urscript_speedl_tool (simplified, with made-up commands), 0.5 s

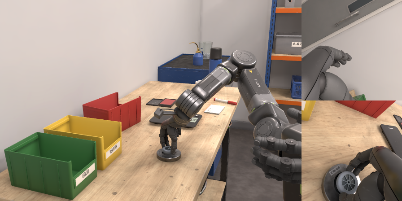R 59 508 1071, -2 100 -1, -40 0 91, 40, tips 15 18 125, 24 73 126, 6 74 125, -10 43 56, -22 42 51. L 198 193 469, -73 -13 67, 68 -17 71, 96, tips 15 12 123, 21 -106 124, 4 -106 125, -13 -107 122, -28 -104 102. Camera 545, 0 29 96, 100 1 0

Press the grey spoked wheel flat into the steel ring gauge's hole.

right: speedl(in_tool([-0.001, 0.000, 0.008, 0.00, 0.00, 0.00]), a=5)
right: rq_move(187)
right: set_thumb([0.000, 0.000, 0.000])
right: set_index([0.000, 0.000, 0.000])
right: set_middle([0.000, 0.000, 0.000])
right: set_ring([0.000, 0.000, 0.000])
right: set_little([0.000, 0.000, 0.000])
left: speedl(in_tool([0.000, 0.000, 0.000, 0.00, 0.00, 0.00]), a=5)
left: rq_move(0)
left: set_thumb([0.000, 0.000, 0.000])
left: set_index([0.000, 0.000, 0.000])
left: set_middle([0.000, 0.000, 0.000])
left: set_ring([0.000, 0.000, 0.000])
left: set_little([0.000, 0.000, 0.000])
